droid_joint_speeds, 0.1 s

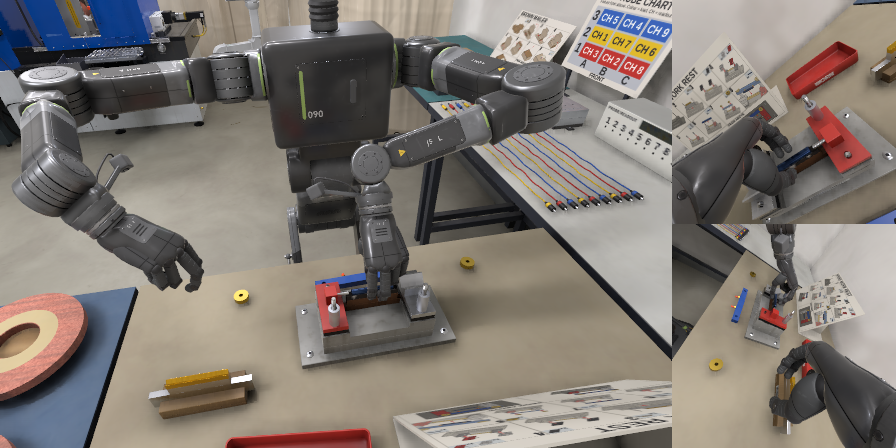R joints 105 72 -108 95 125 -63 -57, 435 -331 185, -1 1 -100, 34 94 1, 35, tips 15 22 124, 24 71 125, 6 72 125, -10 40 66, -21 39 60. L joints 94 19 -108 110 50 -77 101, 449 5 112, 0 0 -100, -100 -1 0, 23, tips 15 -28 124, 23 -66 126, 6 -66 125, -10 -40 66, -21 -39 60. Torso joints 376. Base. Camera 895 -127 638, -77 11 -63, 17 98 -3

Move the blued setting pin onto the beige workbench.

[0.00, 0.00, 0.00, 0.00, 0.00, 0.00, 0.00, 0.64, 0.000, 0.000, 0.000, 0.000, 0.000, 0.000, 0.000, 0.000, 0.000, 0.000, 0.000, 0.000, 0.000, 0.000, 0.000, -0.02, 0.01, -0.02, 0.00, -0.03, 0.02, 0.01, 0.76, 0.000, 0.000, 0.000, 0.000, 0.000, 0.000, 0.000, 0.000, 0.000, 0.000, 0.000, 0.000, 0.000, 0.000, 0.000, 0.002, 0.000, 0.000, 0.00]
